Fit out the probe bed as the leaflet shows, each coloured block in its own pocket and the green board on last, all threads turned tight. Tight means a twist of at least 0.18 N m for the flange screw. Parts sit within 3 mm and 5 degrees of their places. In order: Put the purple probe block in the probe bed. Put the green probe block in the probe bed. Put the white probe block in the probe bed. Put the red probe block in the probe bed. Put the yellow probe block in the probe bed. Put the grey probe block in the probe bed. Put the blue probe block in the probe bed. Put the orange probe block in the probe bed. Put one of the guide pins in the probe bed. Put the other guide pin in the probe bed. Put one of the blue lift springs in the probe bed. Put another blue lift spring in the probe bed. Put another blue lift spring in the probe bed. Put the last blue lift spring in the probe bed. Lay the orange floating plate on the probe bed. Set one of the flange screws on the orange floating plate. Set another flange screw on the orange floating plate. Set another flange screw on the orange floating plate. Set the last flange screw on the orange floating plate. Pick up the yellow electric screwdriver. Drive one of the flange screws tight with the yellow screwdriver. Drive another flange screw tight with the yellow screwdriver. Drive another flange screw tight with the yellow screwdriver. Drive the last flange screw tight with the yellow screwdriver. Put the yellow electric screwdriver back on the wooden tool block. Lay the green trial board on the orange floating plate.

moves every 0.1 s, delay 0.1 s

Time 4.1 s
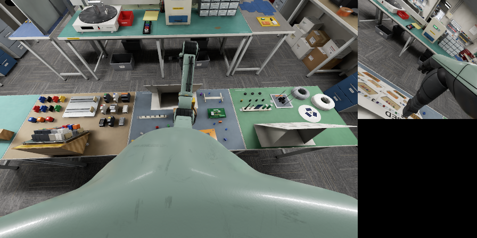C562 R508645424500600500494500600115t519487648i527625649m505626650r484626645e509629319 E496563

R500500500 B479500500
B466500500
B457500500
B451500500
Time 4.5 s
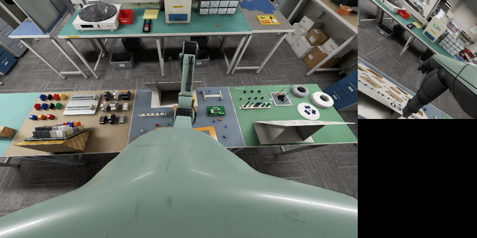C562 R508646424500600500494500600115t519487648i527625649m505626650r484626645e509629319 E496563

B450500500
B454500500
B462500500
B472500499
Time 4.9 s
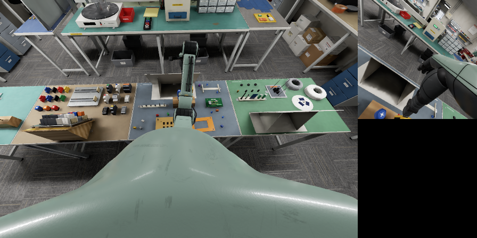C562 R508645425500600500494500600115t519487648i527625649m505626650r484626645e509629320 E496563

B485500499
hold
hold
hold
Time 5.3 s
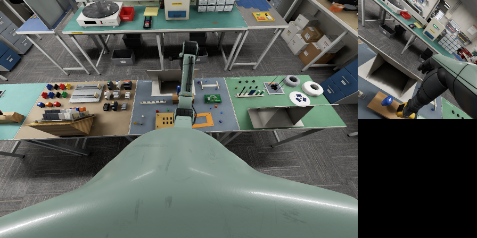C562 R508645424500600500494500600115t519487648i527625649m505626650r484626645e509629319 E496563

hold
hold
hold
hold
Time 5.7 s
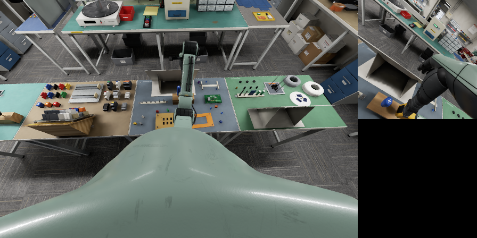C562 R508645425500600500494500600115t519487648i527625649m505626650r484626645e509629320 E496563

hold
hold
hold
E502490
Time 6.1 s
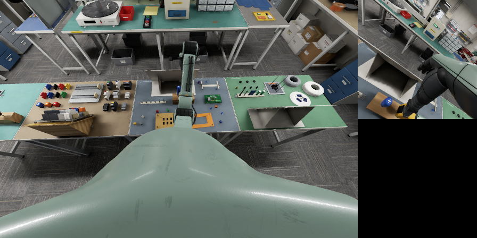C562 R508646424500600500494500600115t519487648i527625649m505626650r484626645e509629319 E496563

E507467
E512442
E515431
E513443
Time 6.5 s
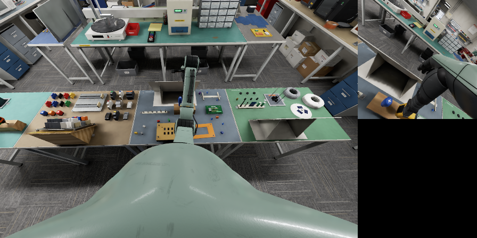C551 R516649420500600500499500600115t519487648i527625649m505626650r484626645e512632315 E498552

hold
hold
hold
hold
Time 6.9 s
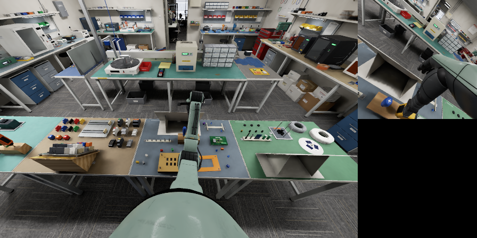C544 R522651418500600500501500600115t519487648i527625649m505626650r484626645e515635313 E500545

hold
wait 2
R500495500
R500490500
R500483500
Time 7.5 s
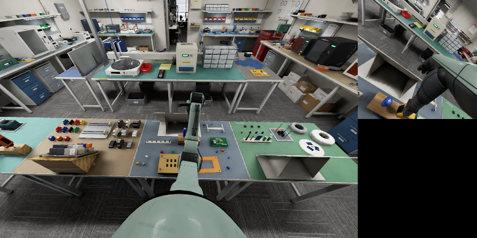C544 R522650418500600500501500600115t519487648i527625649m505626650r484626645e515634314 E500545

R500480500
R500482500
R500488500
R500493500
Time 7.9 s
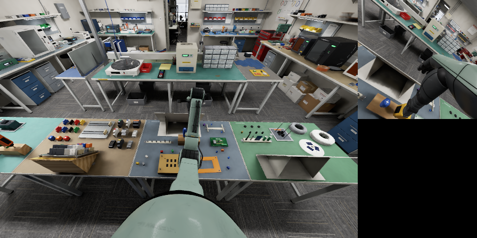C544 R522642418500600500501500600115t519487648i527625649m505626650r484626645e515631316 E500545

hold
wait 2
Ri499500500m500492500r500498500
Ri496500500m500469494r500477500
Ri494500499m501440472r501439484
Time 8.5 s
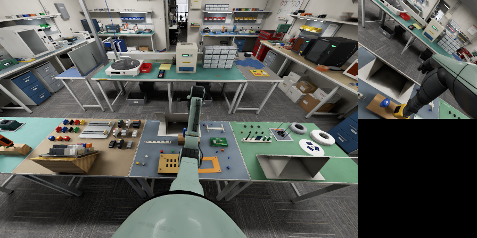C544 R522641418500600500501500600113t519487648i526625649m505614649r484620646e515631316 E500545

Ri494500499m502439447r502427449
Rm502462453r502451438
Rr502484453
Rm501497492r501498485
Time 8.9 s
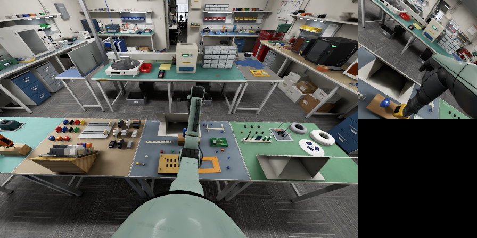C544 R522641418500600500501500600083t520487647i520625648m507553596r486548585e515631316 E500545

Rm501499493r501500494
hold
Rr500501497
B500500498
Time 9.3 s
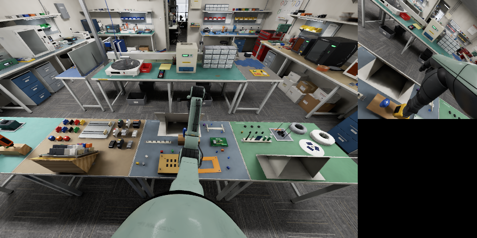C544 R522641418500600500501500600083t520487647i520625648m508552590r487548580e515631316 E500545

B500500493
B500500486
B500500479
B500500473
